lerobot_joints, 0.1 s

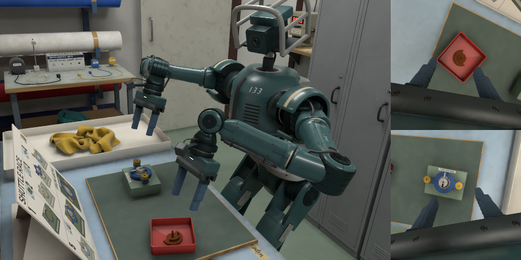R joints 98 35 -79 111 -97 90 58, 468 -86 193, 35 12 -93, 29 -96 -2, 70. L joints 80 60 -66 111 -107 95 55, 495 289 152, 36 5 -93, 14 -99 0, 70. Torso joints 325. Base. Camera 847 957 659, -45 -80 -39, -88 48 3
{"right_j1.pos": 97.6, "right_j2.pos": 35.2, "right_j3.pos": -79.0, "right_j4.pos": 110.6, "right_j5.pos": -96.8, "right_j6.pos": 90.1, "right_j7.pos": 58.3, "right_grip.pos": 63, "left_j1.pos": 80.4, "left_j2.pos": 59.6, "left_j3.pos": -65.7, "left_j4.pos": 110.7, "left_j5.pos": -106.8, "left_j6.pos": 94.7, "left_j7.pos": 54.6, "left_grip.pos": 64, "t1.pos": 325.2, "forward.pos": 0.0, "left.pos": 0.0, "turn_left.pos": 0.0}

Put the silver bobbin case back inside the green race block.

{"right_j1.pos": 97.5, "right_j2.pos": 38.2, "right_j3.pos": -78.5, "right_j4.pos": 113.2, "right_j5.pos": -96.0, "right_j6.pos": 90.7, "right_j7.pos": 58.6, "right_grip.pos": 63, "left_j1.pos": 80.4, "left_j2.pos": 59.6, "left_j3.pos": -65.7, "left_j4.pos": 110.6, "left_j5.pos": -106.8, "left_j6.pos": 94.7, "left_j7.pos": 54.6, "left_grip.pos": 64, "t1.pos": 325.2, "forward.pos": 0.0, "left.pos": 0.0, "turn_left.pos": 0.0}
